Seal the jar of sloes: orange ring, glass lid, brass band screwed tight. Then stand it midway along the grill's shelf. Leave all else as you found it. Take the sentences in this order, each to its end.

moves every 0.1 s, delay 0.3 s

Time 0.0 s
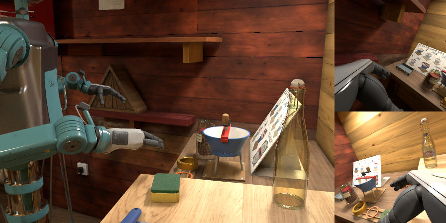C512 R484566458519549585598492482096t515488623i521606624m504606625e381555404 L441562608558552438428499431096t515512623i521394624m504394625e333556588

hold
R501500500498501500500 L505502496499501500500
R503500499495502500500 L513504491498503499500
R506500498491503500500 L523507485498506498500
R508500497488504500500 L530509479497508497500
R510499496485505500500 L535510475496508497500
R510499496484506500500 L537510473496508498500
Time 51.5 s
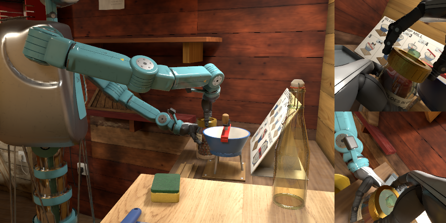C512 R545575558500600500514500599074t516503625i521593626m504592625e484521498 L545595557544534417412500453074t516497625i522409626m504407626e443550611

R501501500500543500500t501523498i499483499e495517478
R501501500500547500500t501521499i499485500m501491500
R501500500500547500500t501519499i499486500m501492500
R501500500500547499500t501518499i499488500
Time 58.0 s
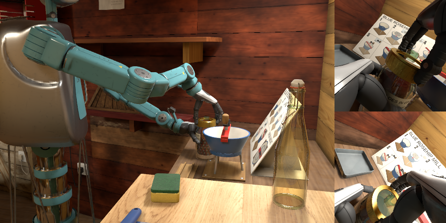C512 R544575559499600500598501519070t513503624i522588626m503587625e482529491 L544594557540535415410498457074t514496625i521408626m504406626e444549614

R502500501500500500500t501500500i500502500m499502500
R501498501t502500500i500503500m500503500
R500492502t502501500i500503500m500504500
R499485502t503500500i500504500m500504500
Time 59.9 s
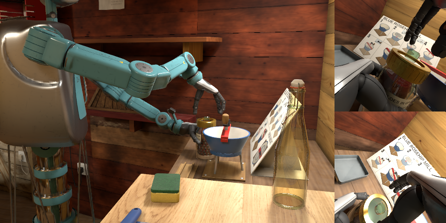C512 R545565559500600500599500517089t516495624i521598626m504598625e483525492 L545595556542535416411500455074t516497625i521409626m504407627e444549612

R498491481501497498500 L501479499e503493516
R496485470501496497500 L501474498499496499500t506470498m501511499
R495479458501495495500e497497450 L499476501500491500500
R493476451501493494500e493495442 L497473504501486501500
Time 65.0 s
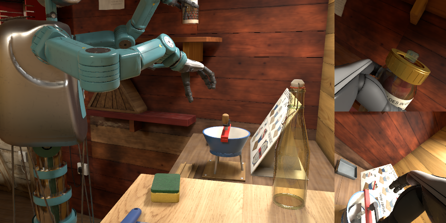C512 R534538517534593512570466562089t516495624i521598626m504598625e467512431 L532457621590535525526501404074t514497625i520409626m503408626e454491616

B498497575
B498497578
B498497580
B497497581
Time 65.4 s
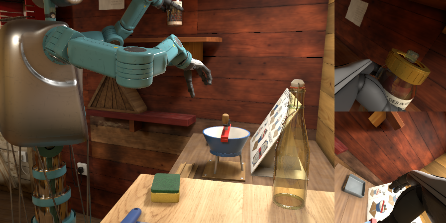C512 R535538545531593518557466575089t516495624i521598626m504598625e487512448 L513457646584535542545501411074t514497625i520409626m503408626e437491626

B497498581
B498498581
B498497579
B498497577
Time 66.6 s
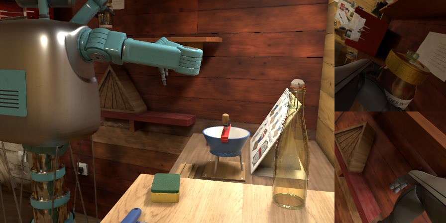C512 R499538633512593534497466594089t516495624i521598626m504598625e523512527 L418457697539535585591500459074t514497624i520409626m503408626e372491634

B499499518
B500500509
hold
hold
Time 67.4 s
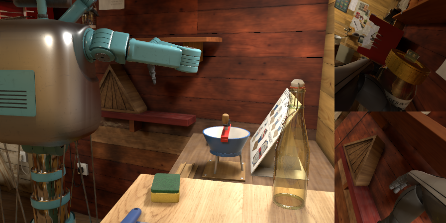C512 R486538645508593535485466593089t516495624i521598626m504598625e523512543 L398457699527535590596501471074t514497624i520409626m503408626e360491631

L497501510500502500500
L495503522500503500500
L491506537499504500500
L490506546499506500500
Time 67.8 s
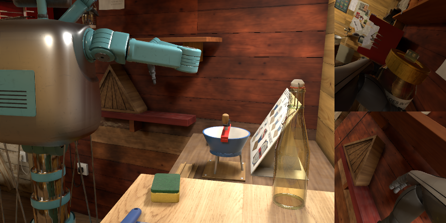C512 R487538645508593535485466593089t516495624i521598626m504598625e523512543 L398457699528535590596501470074t515497625i520409626m503408626e360491631

L489505549499507500500
L490505546500506500500
L493508532501505500500
L496513517501504500500
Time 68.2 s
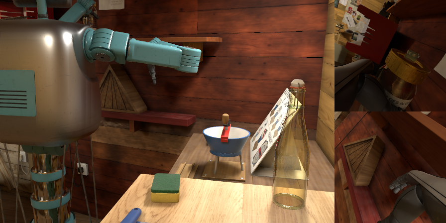C512 R486538645508593535485466593089t516495624i521598626m504598625e523512543 L395460716534536587593500464074t515497625i520409626m503408626e359491631

L498515506500503500500
L499513501
L500507498
hold
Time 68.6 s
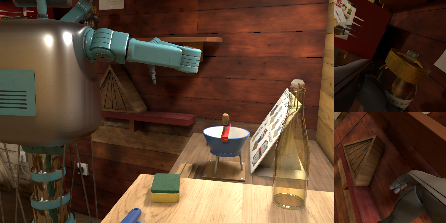C512 R487538645508593535485466593089t516495624i521598626m504598625e523512543 L392466729540536584591500457074t515497625i520409626m503408626e358490631

hold
L499497498
hold
hold
L500498498
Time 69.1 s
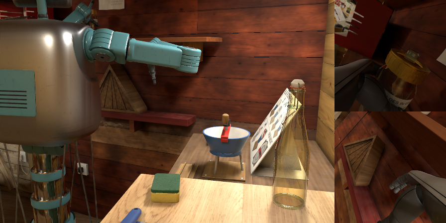C512 R487538645508593535485466593089t516495624i521598626m504598625e523512543 L392469729540536584590500457074t515497625i520409626m503408626e357494632

L500500498
L500501499
L500502499
L500502498
L499502498500500500500
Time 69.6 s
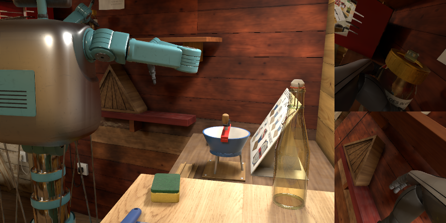C512 R487538645508593535485466593089t516495624i521598626m504598625e523512543 L392470729540536584590500457074t515497625i520409626m503408626e357495632

L499503499
hold
L500497499
hold
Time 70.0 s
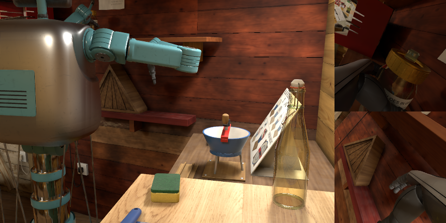C512 R487538645508593535485466593089t516495624i521598626m504598625e523512543 L392470729540535584590500457074t516497625i521409626m503408626e357496633

hold
L500498499
hold
hold
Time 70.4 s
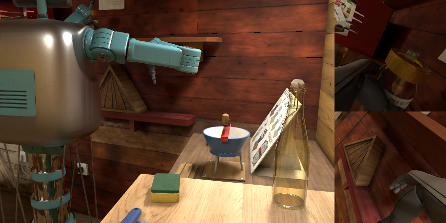C512 R486538645508593535485466593089t516495624i521598626m504598625e523512543 L392470728540536584590500457074t516497625i520409626m503408626e357496632

L500501500t502484500i500511500m500505499
L500502500t501500500i500501500m500501500
Lt500501500i500499500m500499500
L500501500t500501500i500499500m500498500
Lt500501500i500498500m500498500
L500500499t500502500i500498500m500497500
L498500496t500509500i500491500m500492500
L496499492t500510499i500488498m500491499
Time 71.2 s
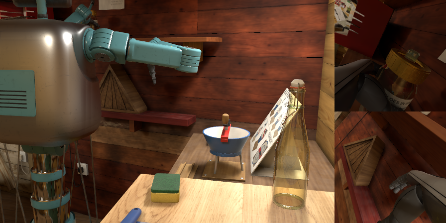C512 R486538645508593535485466593089t516495624i521598626m504598625e523512543 L392470728540536584590500457079t516500624i520407626m503406626e357496632

L492498482i501490497m501493499e494519501
L486496470i500497499e492526502
L480494460i500499500e488529501
L477492453i500499500e492528499
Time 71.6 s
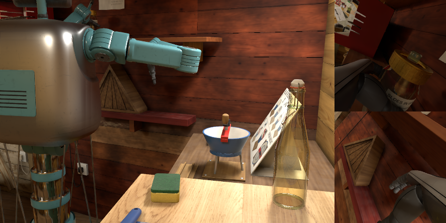C512 R487538645508593535485466593089t516495624i521598626m504598625e523512543 L391470726540536584590500457096t516509624i521397625m503397626e356498633

L476492450e496525497
L477494451e501521496
L480495459e505516495
L485497468e505510496
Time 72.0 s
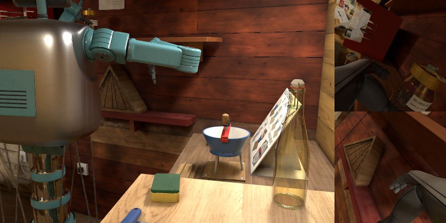C512 R486538645508593535485466593089t516495624i521598626m504598625e523512543 L383467709541535584590500457096t516511623i521396625m504396625e352509633

L492498482
hold
hold
L500500501500500500500
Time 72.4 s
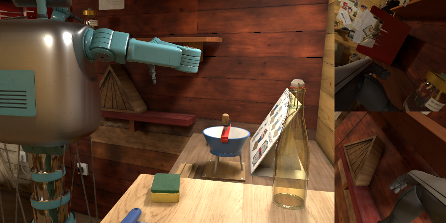C512 R487538645508593535485466593089t516495624i521598626m504598625e523512543 L375466693541535584590500457096t516511623i521397625m504396625e353516631

L500500500
hold
hold
hold
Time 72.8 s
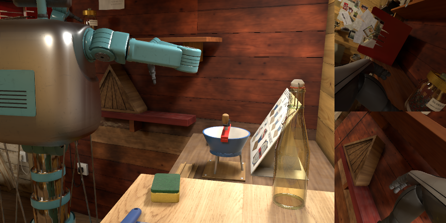C512 R487538645508593535485466593089t516495624i521598626m504598625e523512543 L375465692540536584590500457096t516511623i521397625m504396625e353516631

hold
hold
hold
hold
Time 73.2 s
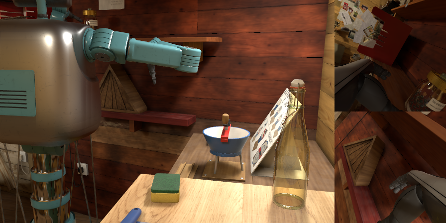C512 R486538645508593535485466593089t516495624i521598626m504598625e523512543 L375466692540536584590500457096t516511623i521397625m504396625e353516631

hold
hold
hold
hold
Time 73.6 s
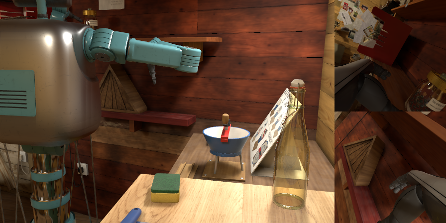C512 R486538645508593535485466593089t516495624i521598626m504598625e523512543 L375466692540536584590500457096t516511623i521397625m504396625e353516631

done
